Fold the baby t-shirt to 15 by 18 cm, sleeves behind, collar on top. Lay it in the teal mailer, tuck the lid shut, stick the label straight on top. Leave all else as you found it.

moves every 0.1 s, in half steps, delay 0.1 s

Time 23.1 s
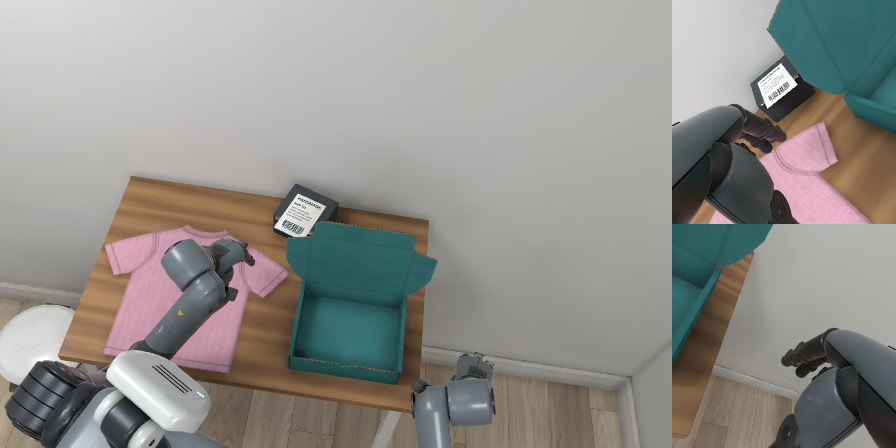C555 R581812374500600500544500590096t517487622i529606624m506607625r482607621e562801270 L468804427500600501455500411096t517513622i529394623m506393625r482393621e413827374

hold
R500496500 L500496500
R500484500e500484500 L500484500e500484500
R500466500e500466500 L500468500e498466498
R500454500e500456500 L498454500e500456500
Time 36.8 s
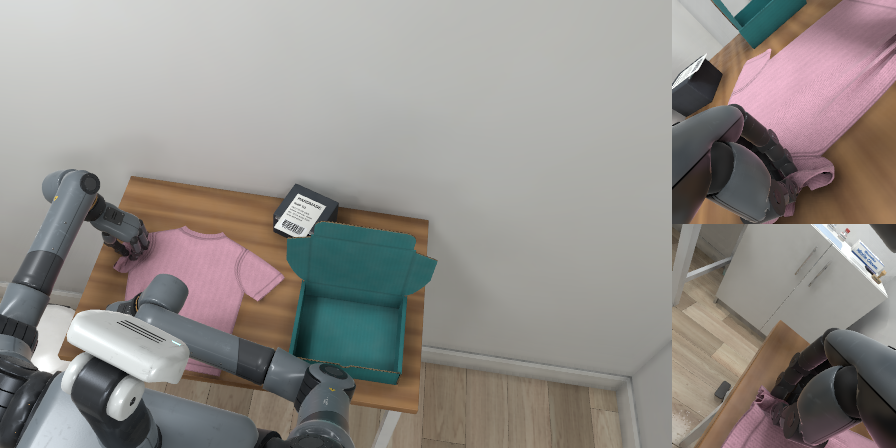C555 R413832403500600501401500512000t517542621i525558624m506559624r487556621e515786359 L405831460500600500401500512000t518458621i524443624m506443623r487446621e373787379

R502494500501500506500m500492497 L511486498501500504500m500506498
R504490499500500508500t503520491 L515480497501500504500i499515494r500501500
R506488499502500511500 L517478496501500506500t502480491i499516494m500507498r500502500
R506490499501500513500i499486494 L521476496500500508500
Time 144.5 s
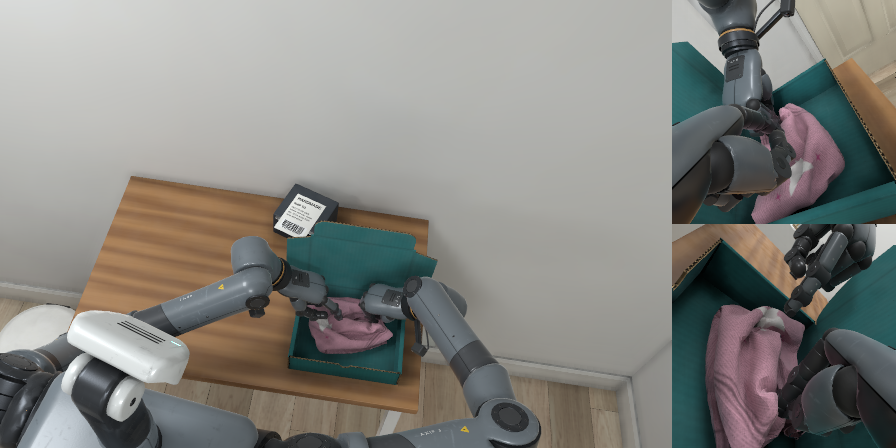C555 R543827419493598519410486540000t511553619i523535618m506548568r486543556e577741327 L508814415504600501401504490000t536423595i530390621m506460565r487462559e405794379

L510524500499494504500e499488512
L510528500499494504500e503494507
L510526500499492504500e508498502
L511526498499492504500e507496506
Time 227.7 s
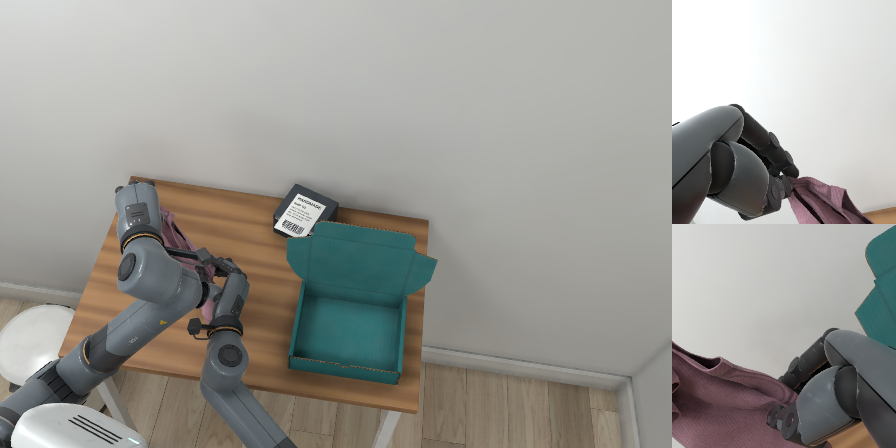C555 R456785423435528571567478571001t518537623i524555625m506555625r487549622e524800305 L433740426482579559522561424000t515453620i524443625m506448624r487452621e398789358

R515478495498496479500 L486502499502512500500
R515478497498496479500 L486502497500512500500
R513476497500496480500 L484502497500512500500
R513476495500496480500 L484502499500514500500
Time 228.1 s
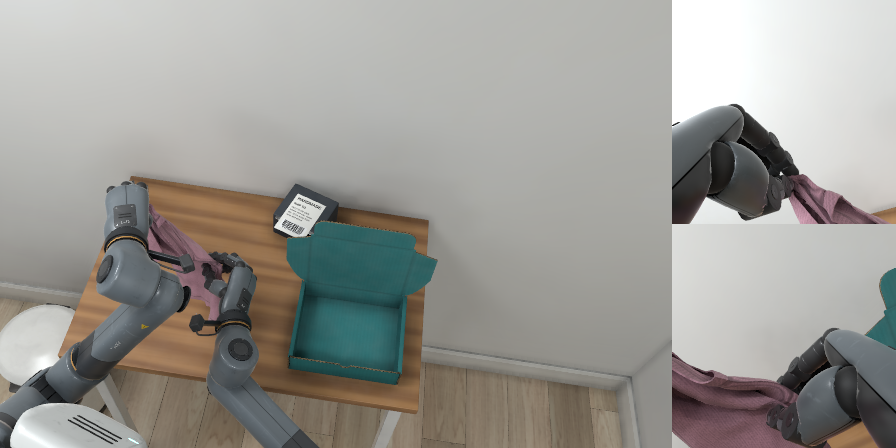C555 R459782422437537569562470573001t518537623i524555625m506555625r487549622e530797307 L431741425487579560516561423000t515453620i524443625m506448624r487452621e395791356

R513476495499496477500 L484502499500514500500
R513474495499496477500e537468520 L486502499500514498500
R513472497501496478500e537466520 L486502499500514498500
R513472497501496478500e531466519 L484502497500514500500
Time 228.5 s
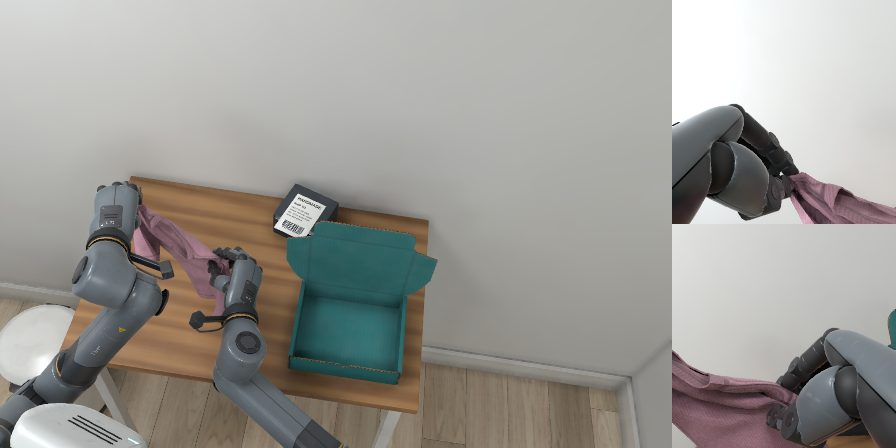C555 R463776421443549567552459575001t519537623i524555625m506555625r487549622e539789312 L427741425495579561507561421000t515453620i524443625m506448624r487452621e391794352

R511472496499496477500e529466519 L484502497500514500500
R507470495499496477500e526464520 L484502499500514500500
R505468495500496480500e524464522 L484502499500514500500
R505466497500496480500 L486502499500514500500
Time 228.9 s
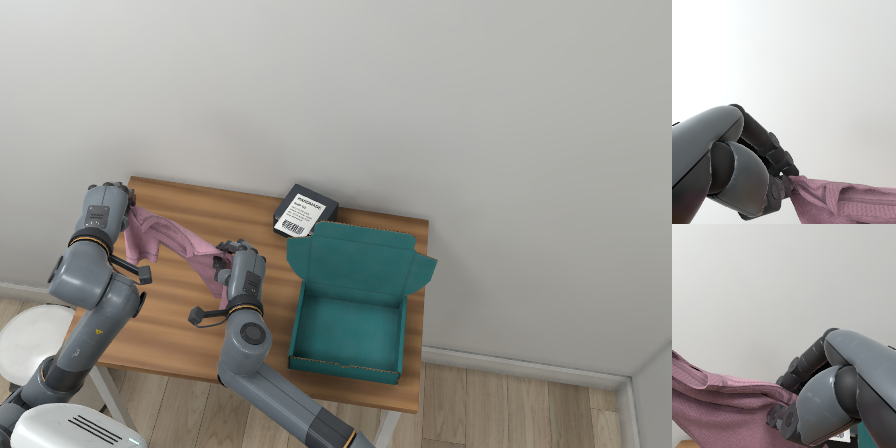C555 R465770420450558565543451576001t519538623i524555625m506555625r487549621e545781316 L424742425502579561498561421000t515453620i524444625m506448624r487452621e387796349

R505466497499496477500 L486504499500512500500
R503468497499496477500 L486502499500512500500
R501468496500496480500 L484502499500514500500
R500466498500496480500 L484502497500514500500
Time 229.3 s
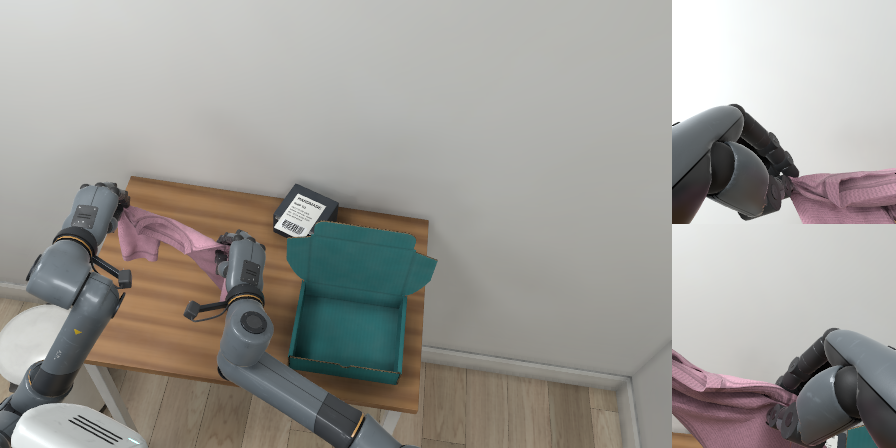C555 R466764419458565563533446577001t519538623i524555625m506555625r487549621e548775320 L422743425507579561491561421000t515453620i524444625m506448624r487452621e385798347

R498468498498496479500 L486502497500512500500
R497468497498496481500 L488502499500512500500
R497470497500496482500e506462522 L488502499500512500500
R495470497500498482500e506462522 L486502499500512500500
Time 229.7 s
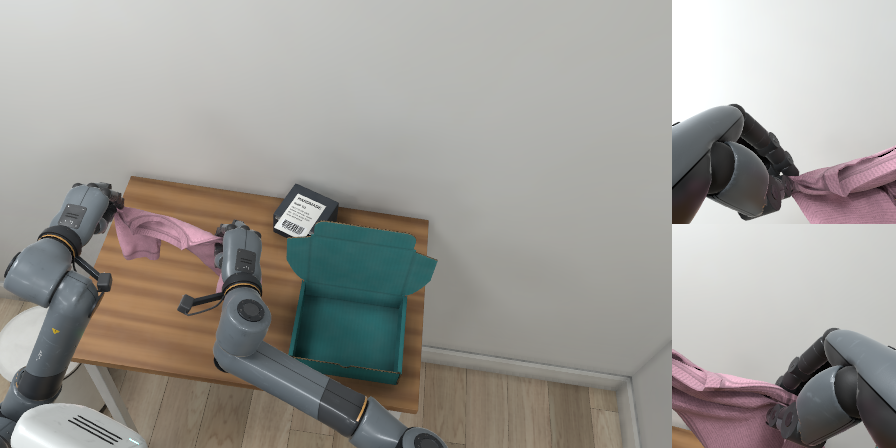C555 R466756419467572562521442579001t519538623i524555625m506555625r487549621e550766325 L419743424514579560482561423000t515453620i524444625m506448624r487452621e381799344

R494470499500498482500e502464521 L486502499500510498500
R494470499499496484500e500468518 L488500499500510498500
R492474498499496484500e500468518 L490502498500510500500
R492476498501498486500 L490502498502510500500
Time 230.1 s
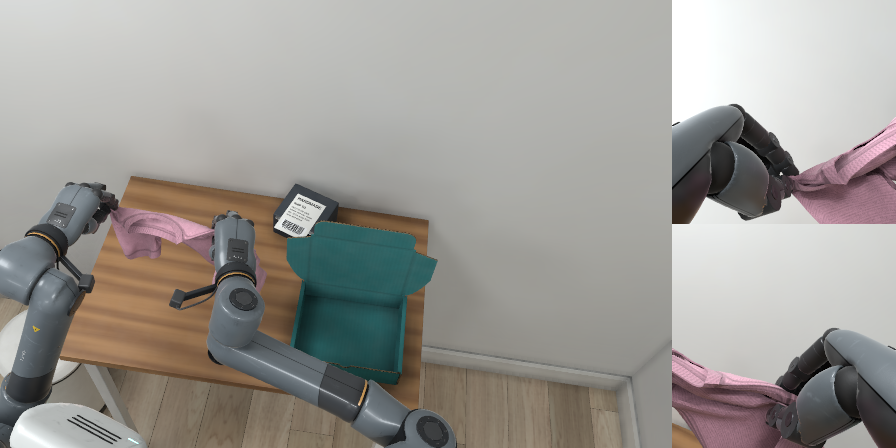C555 R465750418476576561511440579001t519538623i524555625m506554625r487549621e550758330 L416744424519579558476561425000t515453620i524444625m506448624r487452621e379799342

R492476498501498486500 L490500500500508500500
R490478498499496487500 L492500500500508500500
R492480498498498489500 L492502498500508500500
R494482499500498490500 L492502498500506500500
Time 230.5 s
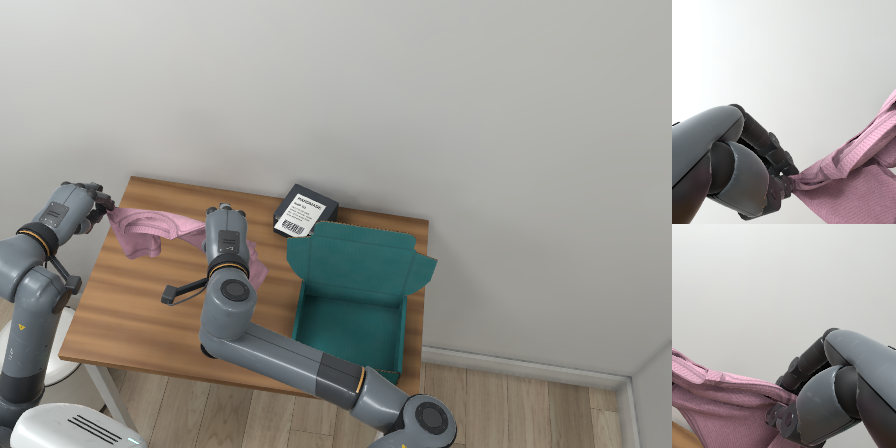C555 R463746418481578560505439579001t520538623i524555625m506554625r487549621e550754333 L415744424522579558472562427000t515453620i524444625m506448624r487452621e378800341

hold
hold
hold
hold
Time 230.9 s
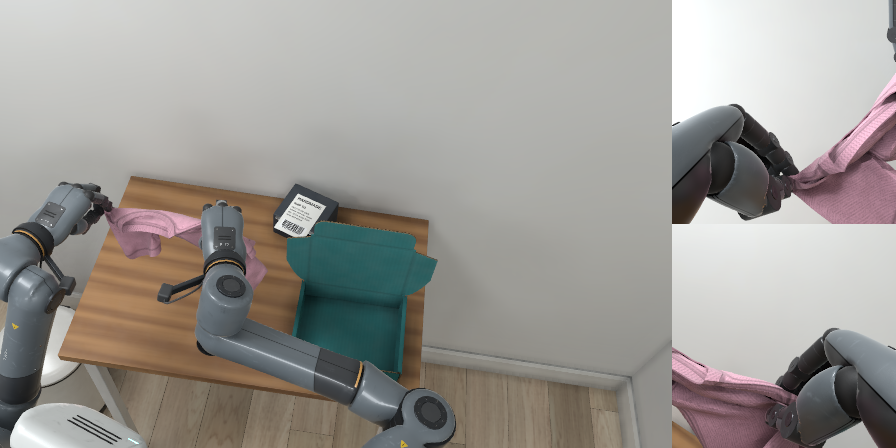C555 R463744418484578560502439579001t520538623i524555625m506554625r487549621e549752334 L414744424523579557470562427000t515453620i524444625m506448624r487452621e378800340

R500498500
hold
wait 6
R504512499501502506500 L506498499500496500500
R510526500501504515500 L510498500500490500500
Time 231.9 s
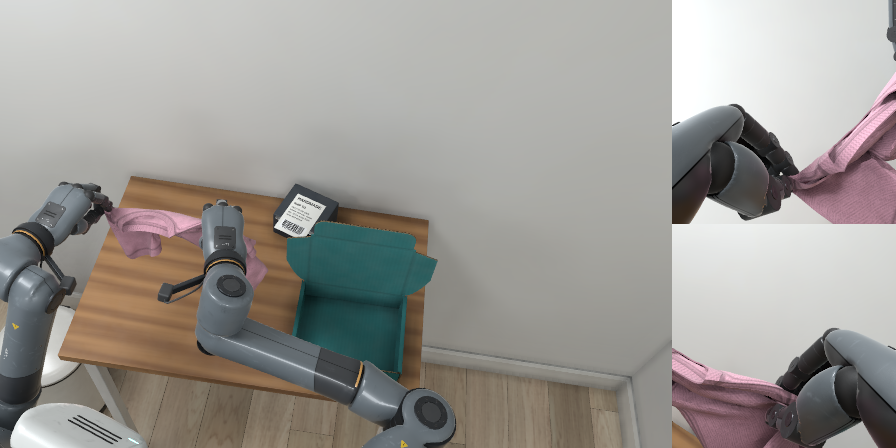C555 R463744418483578561503439579001t520538623i524555625m506554625r487549621e549753334 L414744424523579557471562427000t515453620i524444625m506447624r487452621e378800341

R514532501500504520500 L514498501500488500500
R514532501500502520500 L516498501500488500500
R510534502502502521500 L516496501500486500500
R508536502501504523500e504536474 L515496499500486500500
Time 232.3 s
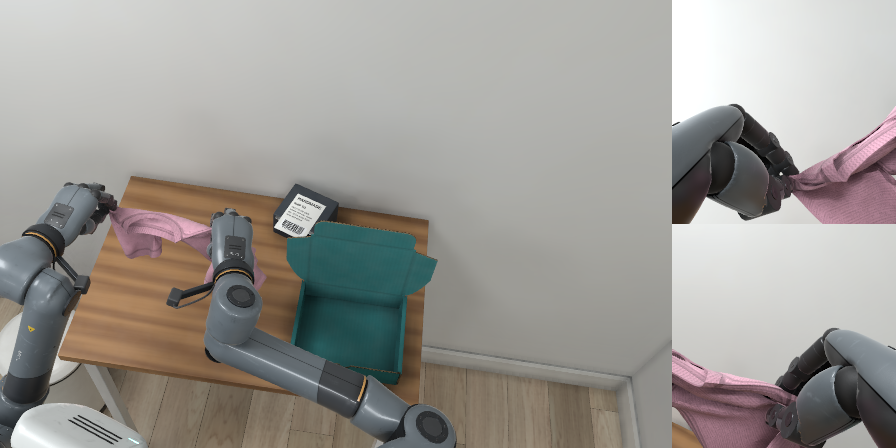C555 R465751418474575561513440579001t519538623i524555625m506554625r487549621e550762328 L417744424518579559478561424000t515453620i524444625m506447624r487452621e380799342

R508536502499504522500 L515498499500486500500
R508536502501504523500 L516496501500486502500
R505538503501506525500 L518496502500484502500
R503540503500506527500 L518498502500484500500
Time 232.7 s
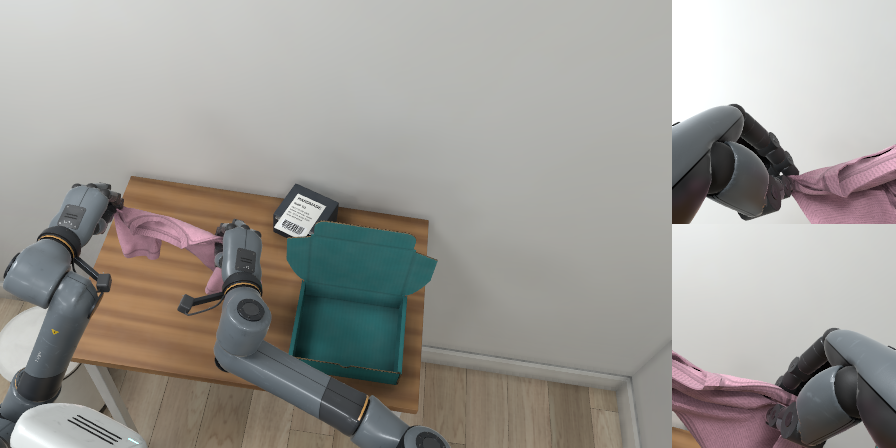C555 R466759419463569563527443578001t519538623i524555625m506554625r487549621e550771322 L420743425510579560486561422000t515453620i524444625m506447624r487452621e383798345

R500540502500504527500 L518496500500484500500
R497540503500504527500e485542474 L518496500500484500500
R497538503500504527500e481540475 L518496502500484500500
R493536503500504527500e475542474 L518498502500482500500
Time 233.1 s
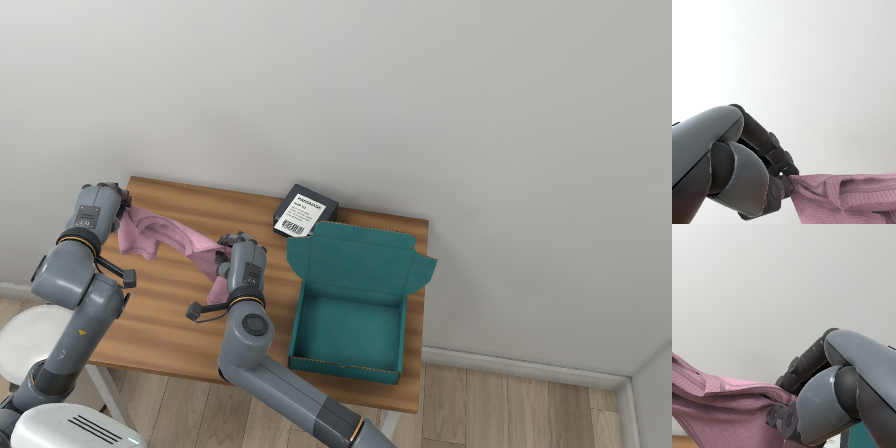C555 R466768420452560564540450577001t519538623i524555625m506554625r487549621e546781316 L424742425503579561496561421000t515453620i524444625m506447624r487452621e387797349

R491536504502506527500e471542475 L518496502500482500500
R491536504502506527500e468542477 L518496502500484500500
R489534504500504527500 L518496502500484500500
R487532505500504527500 L520496500500482500500
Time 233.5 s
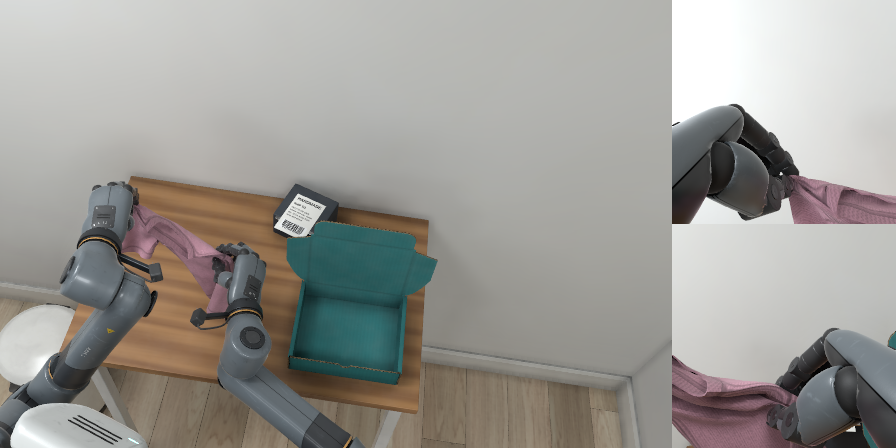C555 R464774420444550567552458575001t519538623i524556625m506555625r487549621e541788312 L427742425496579561506561421000t515453620i524444625m506448624r487452621e390795352

R485530505500506527500 L520496500500482500500
R483528504500506527500 L518496502500484502500
R481528504500504527500 L516496501500484502500
R483526504500504527500 L516498501500484500500
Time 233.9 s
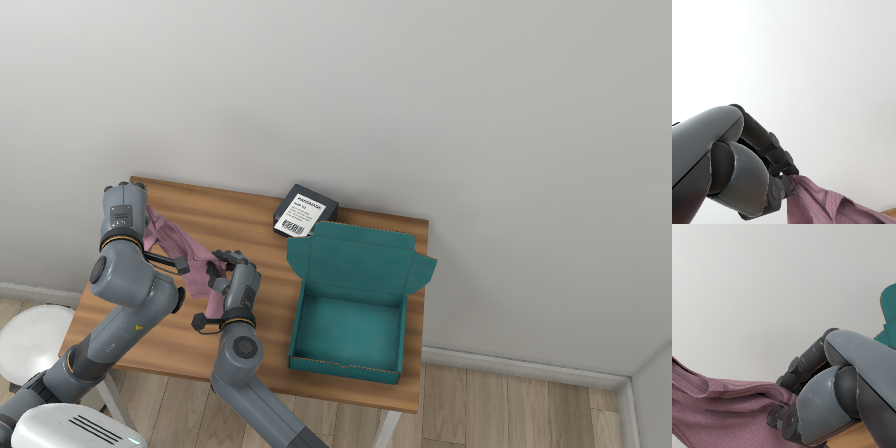C555 R460781422437536569563471572001t518538623i524556625m506555625r487549621e529798306 L431741425486579560517561423000t515453620i524444625m506448624r487452621e396791356

R483524504501506525500e458522485 L518498502500486500500
R481522504501506525500 L518496502500486500500
R478520506501504525500 L516496501500484500500
R478518506501504523500 L514496501500484500500e517482516
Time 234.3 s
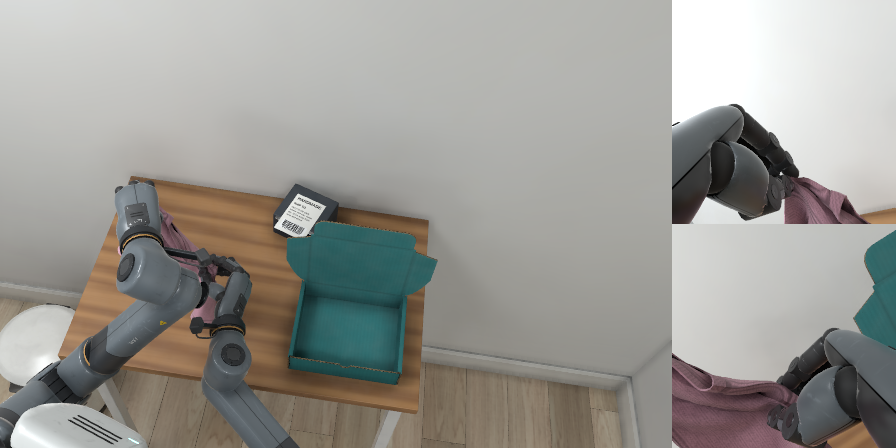C555 R455786423434523572570484570001t518538623i524556625m506555625r487549621e519802303 L435740426479579558526562426000t515453620i524443625m506448624r487452621e401788359

R481514504500504520500 L514498501500486500500
R481512504500504520500 L514498501500488500500
R481512504500502518500 L514496501500488500500
R483508502501502516500 L512496501500490500500
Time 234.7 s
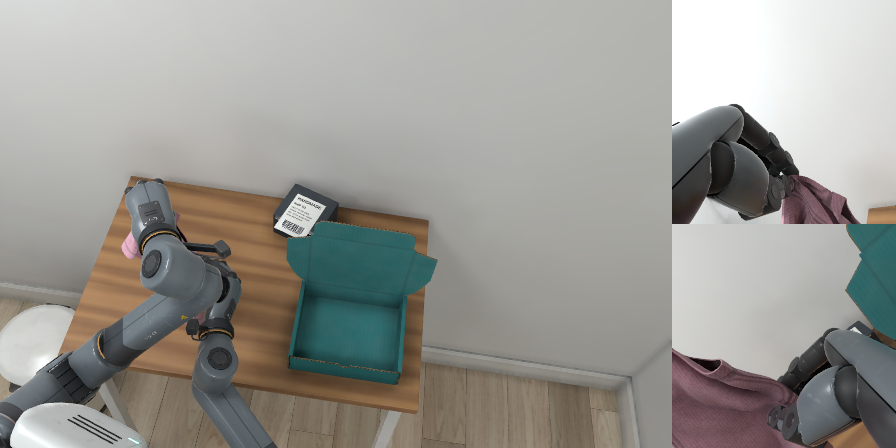C555 R451788424433513573573494568001t518538623i524555625m506555625r487549621e513804302 L437740426474579556533562428000t515453620i524443625m506448624r487452621e404785361

R489504502500502510500 L508498500500494500500
hold
hold
hold
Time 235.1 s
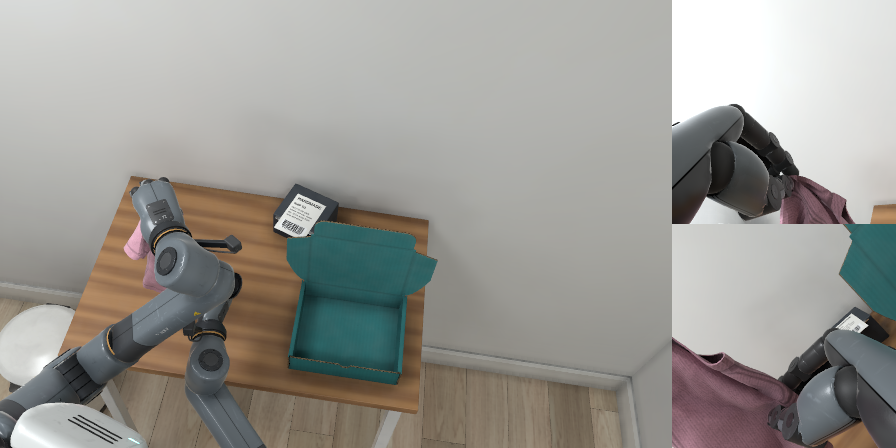C555 R449789425433508574574500567001t518538623i524555625m506555625r487549621e509805301 L439739426471579554537562430000t515453620i524443625m506448624r487452621e407784362

R503500497t502523490i499485493m500493496r500501500
R505500495t501509496i500497497m500502498r499510500
R505498495t500491500i501510499m500511499r499515500
R505498495t499485501i501513500m500514500r499516500
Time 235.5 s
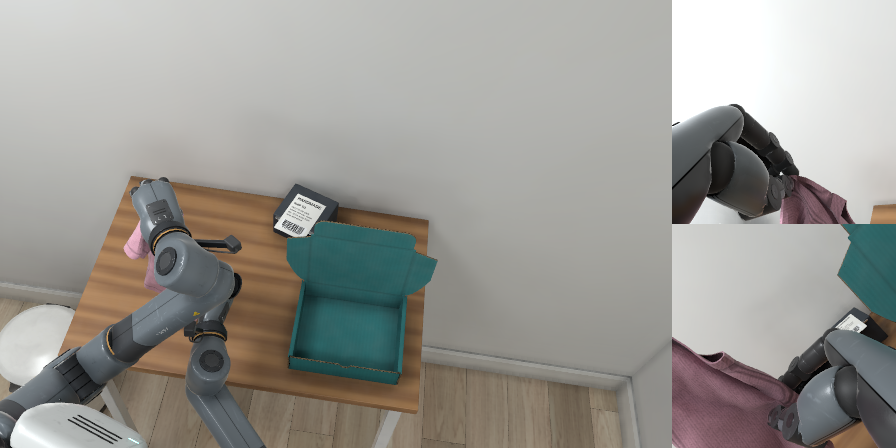C555 R449789424433508574574500567002t517538622i524556625m506556625r487552622e509805301 L439739426471579554537562430000t515453620i524443625m506448624r487452621e407784362

R505500495t499482502i501515500m500514500r499509499
R503500495t499489501i501509500m500507500r499508499
R503498495t500497500i500503500m500502500
R503498495
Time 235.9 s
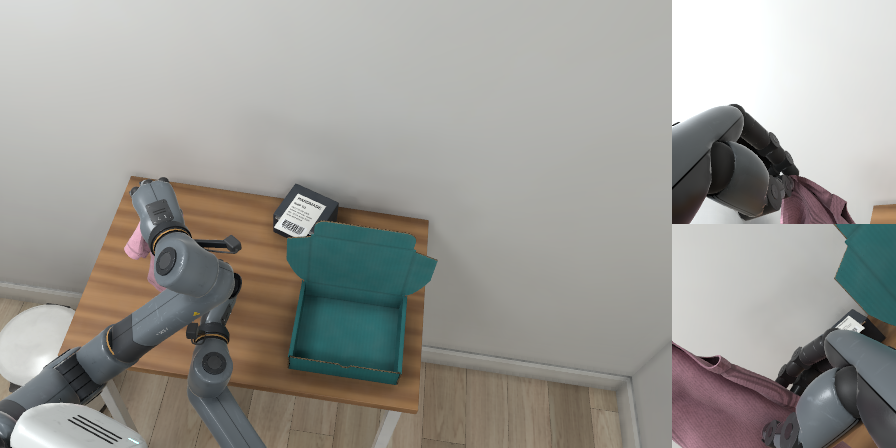C555 R450789423433508574574500567032t517522623i526571624m506571624r486567621e510805299 L439739426471579554537562430000t515453620i524443625m506448624r487452621e407784362

hold
hold
hold
hold
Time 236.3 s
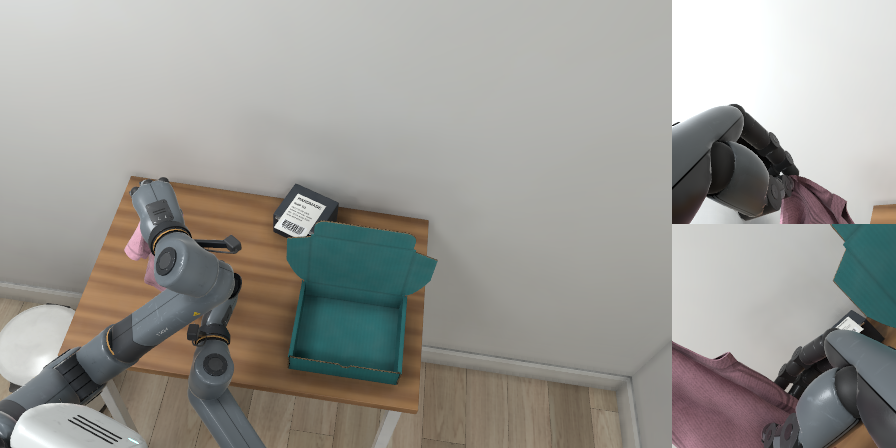C555 R451789422433508574574500567032t517523623i526571625m506571624r485570621e510806299 L439739426471579554537562430000t515453620i524443625m506448624r487452621e407784362

hold
hold
hold
hold
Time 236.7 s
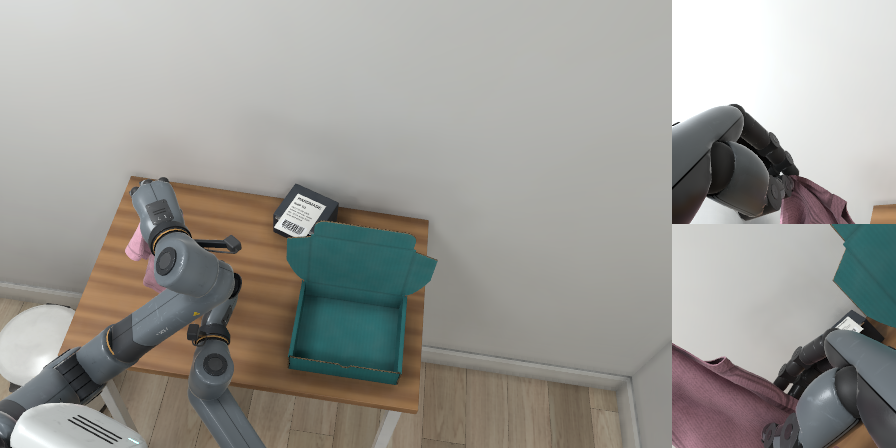C555 R451789423433508574574500567032t517523623i526571625m506571624r485570621e510806299 L439739426471579554537562430000t515453620i524443625m506448624r487452621e407784362

hold
hold
R505498495
R510496490
R512496490e514500493
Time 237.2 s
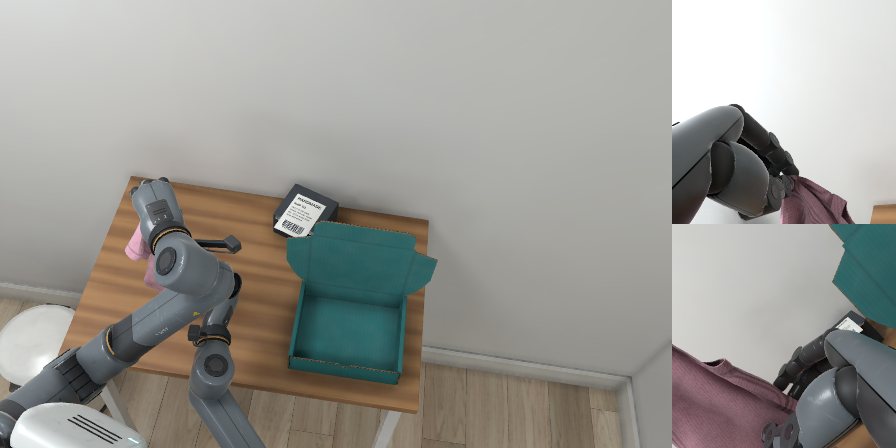C555 R452789422433508574574500567032t517523623i526571625m506571624r485570621e511806298 L439739426471579554537562430000t515453620i524443625m506448624r487452621e407784362

R510494492e513500495
R509494496e509500496
R509494498e507500497
R508494502e505498503
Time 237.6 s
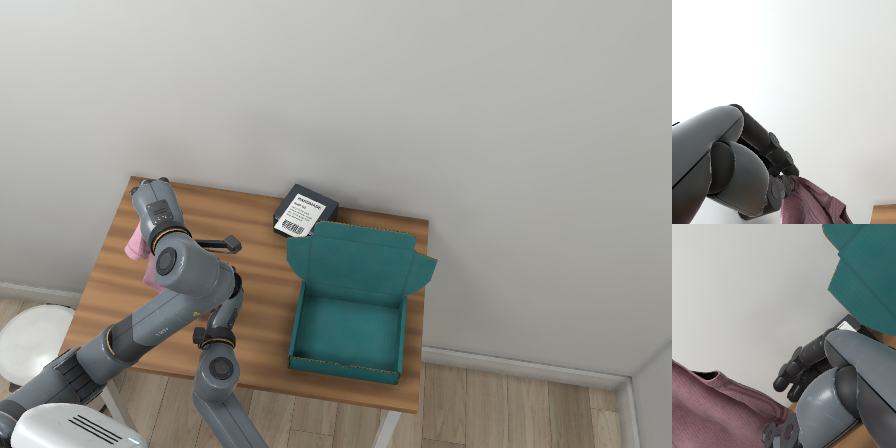C555 R454788420433508574574500567032t517523623i526571625m506571624r485570621e513806297 L439739426471579554537562430000t515453620i524443625m506448624r487452621e407784362

R507494506e505498507
R504494509
R502496509
R501498506
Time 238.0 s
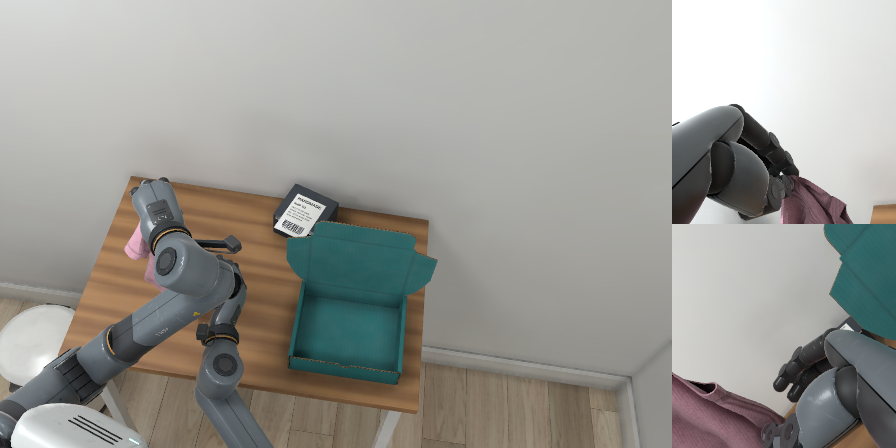C555 R455787422433508574574500567032t517523623i526571625m506571624r485570621e514805298 L439739426471579554537562430000t515453620i524443625m506448624r487452621e407784362

hold
hold
hold
hold
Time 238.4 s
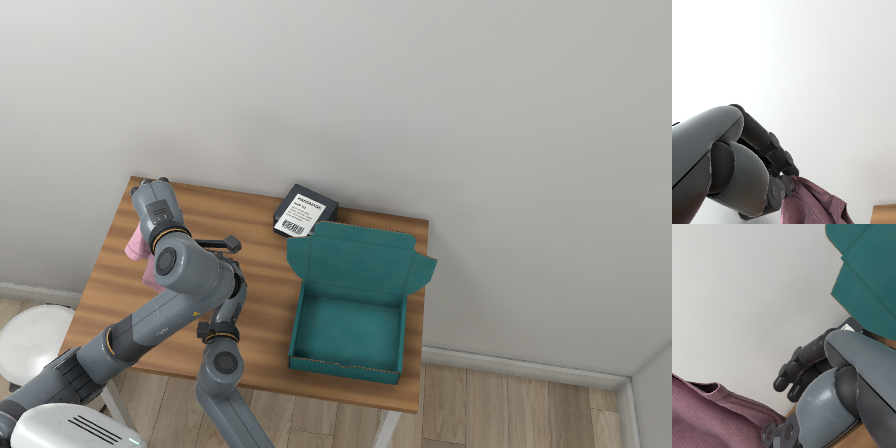C555 R455786422433508574574500567032t517523623i526571625m506571624r485570621e514805299 L439739426471579554537562430000t515453620i524443625m506448624r487452621e407784362

hold
hold
hold
hold
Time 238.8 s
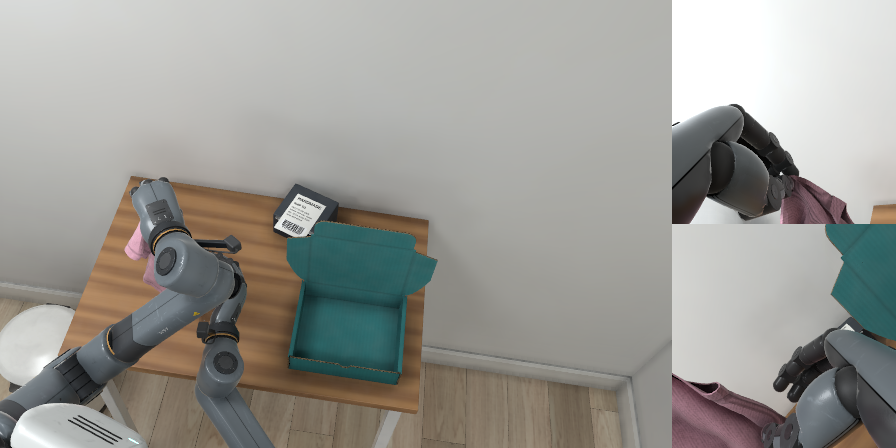C555 R455786422433508574574500567032t517523623i526571625m506571624r485570621e514805299 L439739426471579554537562430000t515453620i524443625m506448624r487452621e407784362

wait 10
R498500502502494500500
R497502505500488500500
R496502507500484500500e513496505
R496502507500482500500e506498501
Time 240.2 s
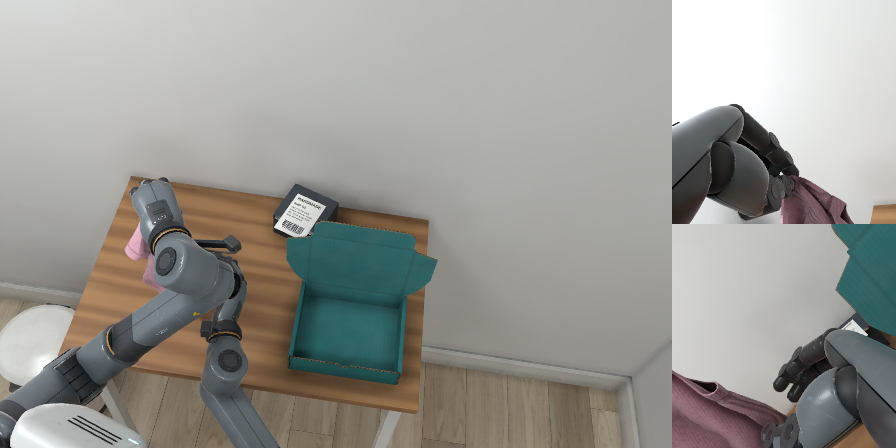C555 R454787423429508570570500571032t517523623i526571625m506571624r485570621e516805299 L439739426471579554537562430000t515453620i524443625m506448624r487452621e407784362

R496502507500480500500e505498503
R494502509500480500500e510494508
R494502507500482500500e514492511
R497502505500486500500e514492511
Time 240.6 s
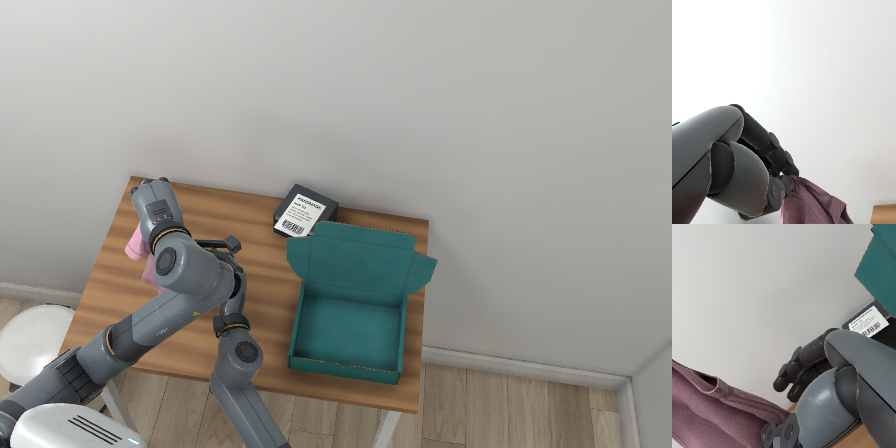C555 R453787425418507557557500582032t517523623i526571625m506571624r485570621e518803301 L439739426471579554537562430000t515453620i524443625m506448624r487452621e407784362

R499500504500492500500
hold
hold
hold
R497500495t500501500i500498500m500498500r500499500
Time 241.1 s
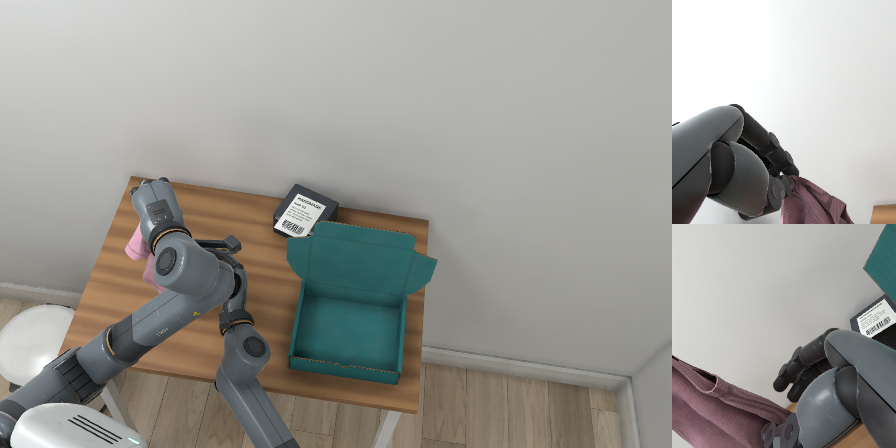C555 R452787425416507554554500584032t517523623i526571625m506571624r485570621e519803302 L439739426471579554537562430000t515453620i524443625m506448624r487452621e407784362

R495500493t500504500i500495500m500496500r500496500
R495498493m500496500
R495498493t500504500i500495500m500496500r500496500
R497500495t500503500i500496500m500496500r500496500
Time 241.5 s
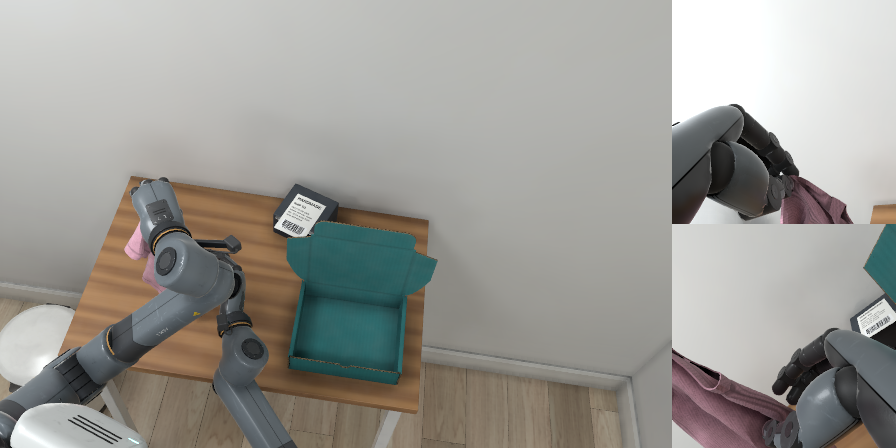C555 R451787424416507554555500584023t517527623i525566625m506567624r486567621e519803301 L439739426471579554537562430000t515453620i524443625m506448624r487452621e407784362

Rt500503500
Rt500499500i500499500m500501500r500497500
Rt500504499i500497499m500499499r501495500
Rt500501500i500498500m500498500r500498500
R497500495t500503500i500496500m500496500r500496500
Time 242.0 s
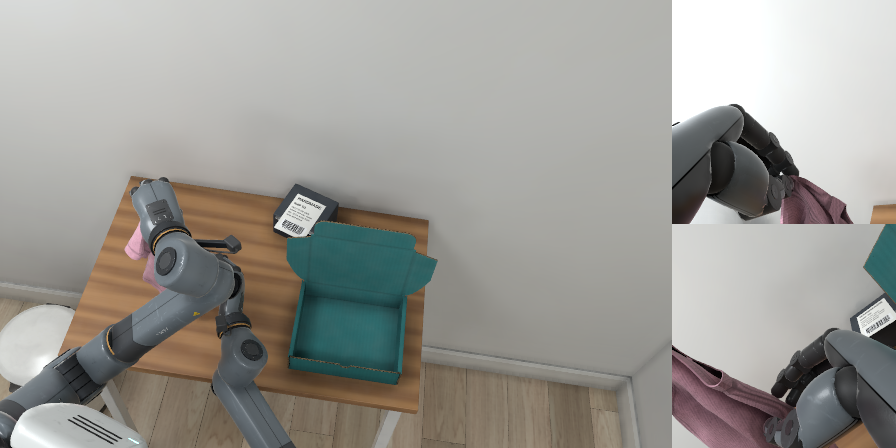C555 R451787423416507554555500584019t517528623i525563624m506565624r486562621e519803301 L439739426471579554537562430000t515453620i524443625m506448624r487452621e407784362

R495500493t500502501r500496500
R495500493t500503500i500496500m500496500
R495500493t500503500i500496500m500496500r500496500
R497500495t500504500i500496500m500496500r500496500
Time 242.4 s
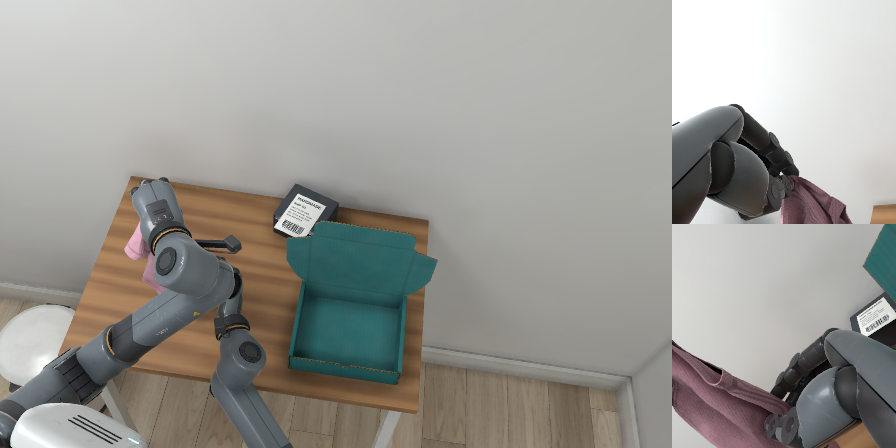C555 R451787422416507554555500584012t517532623i525559624m506561624r486558621e519804300 L439739426471579554537562430000t515453620i524443625m506448624r487452621e407784362

Ri500495500m500496500r500496500
Rt500504500i500495500m500496500r500496500
Rt500504500i500495500m500496500r500496500
Rt500504500i500495499m500496500r500495500
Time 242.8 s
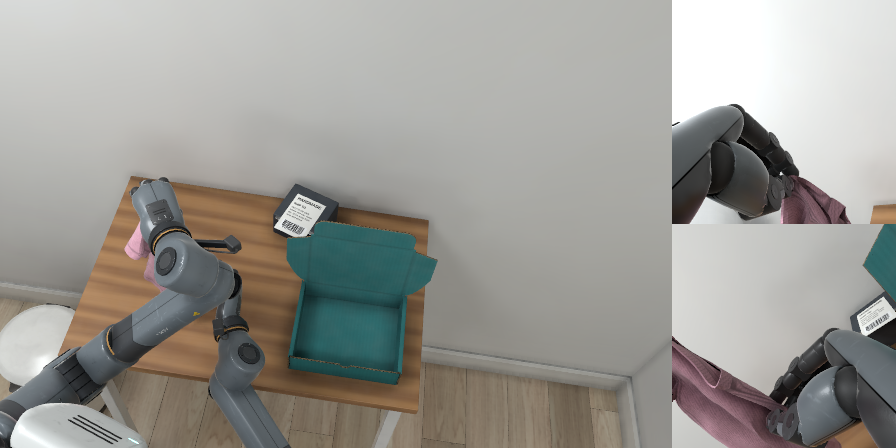C555 R450787422416507554555500584002t517536623i524553625m506555624r487552621e518804300 L439739426471579554537562430000t515453620i524443625m506448624r487452621e407784362

R500498498t500504500i500495499m500495500r500496500 L498500500
R507496497499500494500t500506500m500495500 L496500499500504500500
R511492496501500488500t500507500m500495500 L492500498500506500500
R513488497503500486500t501511497i499493498m500497499r500499500 L490500498500508500500
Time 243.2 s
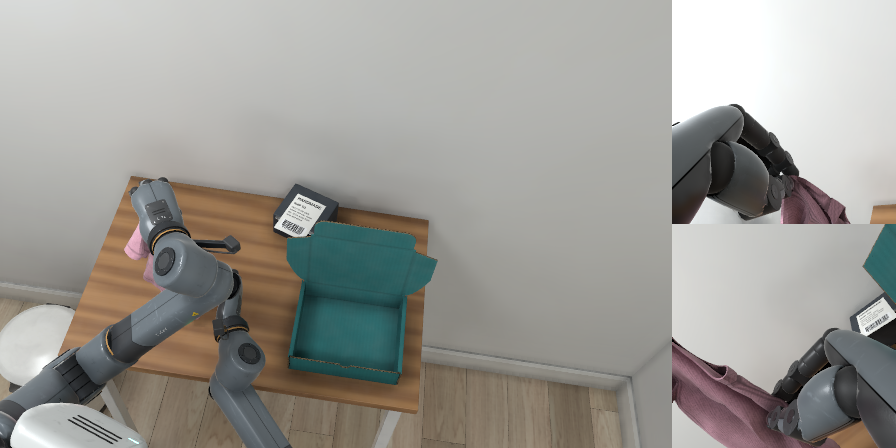C555 R451787421417509554555499584000t517536624i524552625m506552625r487548621e520803300 L439739426472579555536562430000t515453620i524443625m506448624r487452621e406784362

R513488497501498484500t503523491i499486494m500493496 L490500498500510500500
R513488497502498482500t504533485i498479491m500489494 L488502497500510500500
R515486497502500480500t505533485 L486502497498510500500
R515482495502500480500 L486500497498510500500
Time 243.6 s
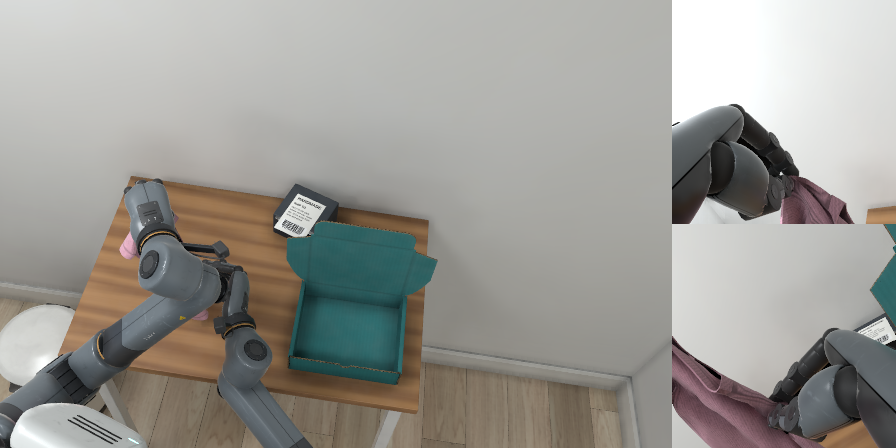C555 R454785421418520554553490584000t516538624i524550625m506551626r487547621e531797304 L436740426476579557530561427000t515453620i524443625m506448624r487452621e402787360

R515480495502498480500m500489494 L486502497500510500500
R513480495501498478500e550458525 L484502497500512500500
R513478497501500476500e547456527 L484502497500514500500
R513476497503500476500e542456523 L484502497500514500500
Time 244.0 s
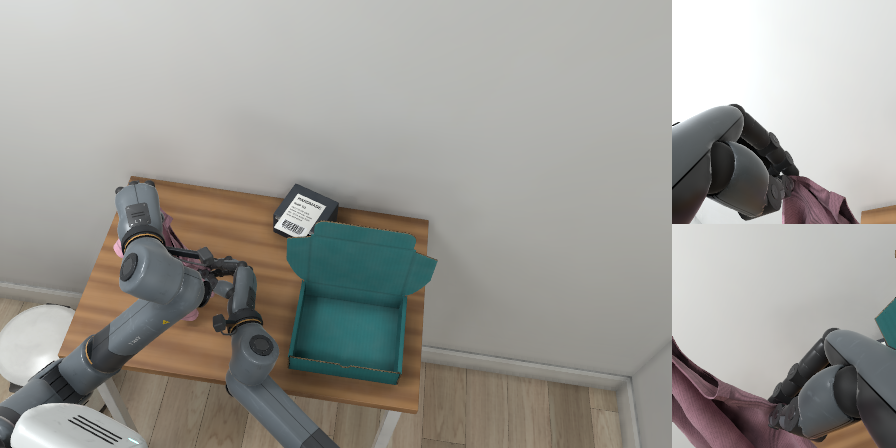C555 R457782420422531554551481584000t516538625i524550625m506551626r487547621e539792307 L434740425481579558524561424000t515453620i524443625m506448624r487452621e400789359

R513474495503498476500e538454523 L484502497500514500500
R513472495502498474500 L482502496498514500500
R511472494502498474500 L482502496498514500500
R511470496502498474500 L482500496500514500500
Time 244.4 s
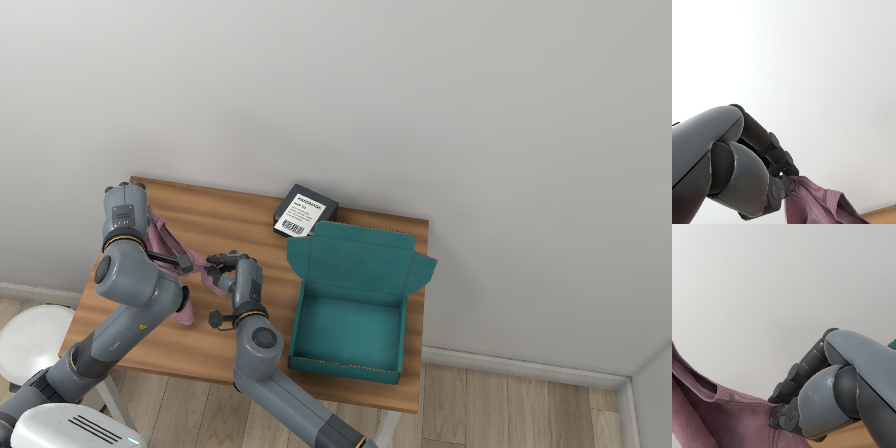C555 R461776419429546554545469584000t516538624i524550625m506551626r487547621e549779313 L430741424488580559515560421000t515453620i524444625m506448624r487452621e394792355

R509470496502498472500 L482502496500514500500
R507468495502500472500 L482502496500514500500
R505466495502500474500 L482502496500514500500
R505466495504498474500 L482502496500514498500
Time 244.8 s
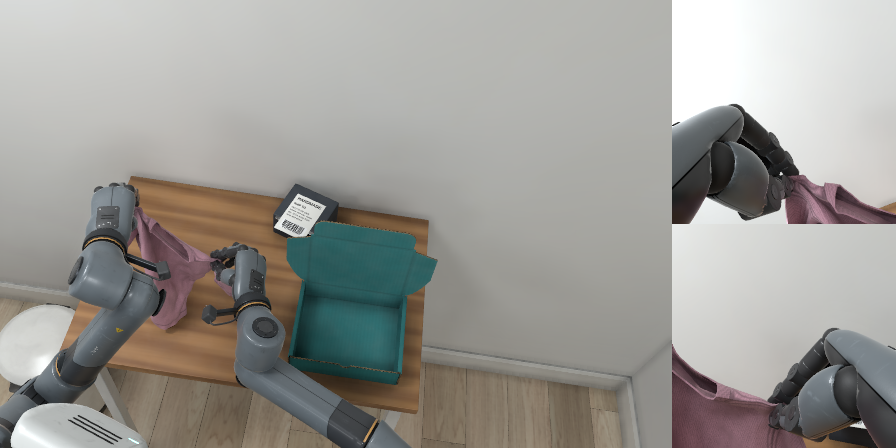C555 R464770418440559555537460584000t516538624i524550625m506551626r487547621e554769318 L426741424494580560506560420000t515453620i524444625m506448624r487452621e390795352

R503464495504498474500e516446522 L482502496498516500500e478508487
R501464496502500474500 L482502496498516500500
R498464498502500474500 L482502496500514500500
R497466495502498474500 L482502496500514500500
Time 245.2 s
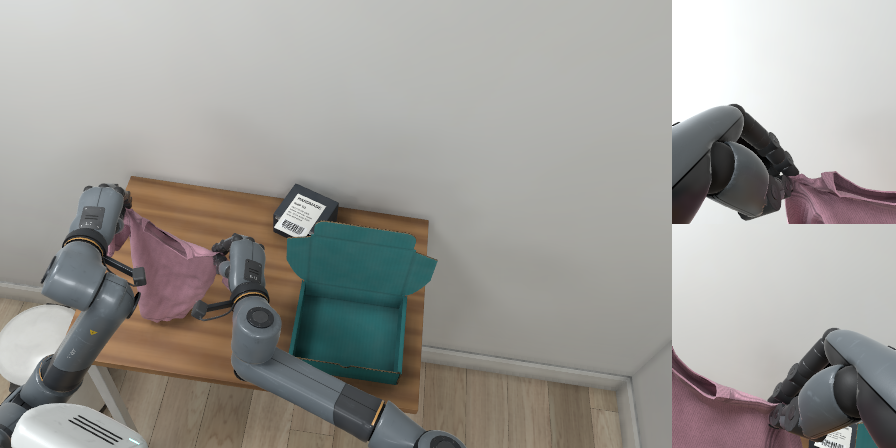C555 R465762417453568555527451583000t516538624i524550625m506551626r487547621e556758323 L423742423502580559497559420000t515453620i524444625m506448624r487452621e386797349

R497464495502498474500 L484502497500514500500
R497464497501498476500 L484500497500512500500
R495466497503500476500 L484500497498512500500
R492468498503500478500 L484502497498512500500
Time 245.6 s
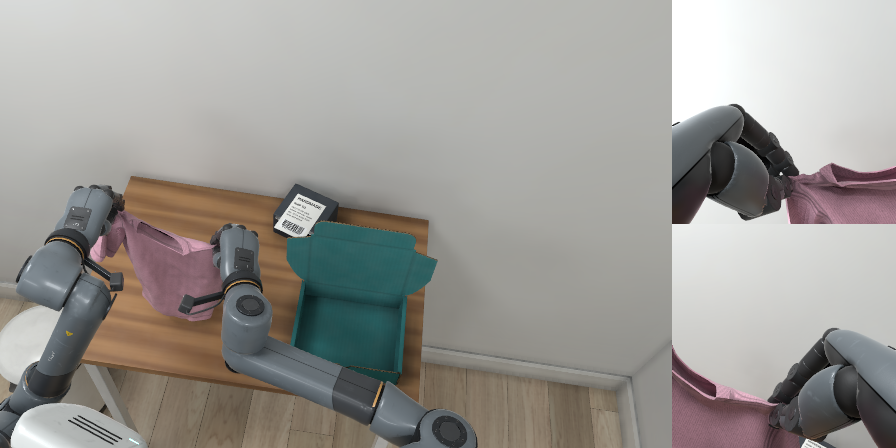C555 R465755416466575556516446583000t516538624i524550625m506551626r487547621e556749328 L419742422508581559488559420000t515453620i524444625m506447624r487452621e384798346

R490468498502498480500e491460521 L486502497500512500500
R490470498502498480500 L486500497500510500500
R490472498502500480500 L488500497500510500500
R490474498500500482500 L490502498500510500500
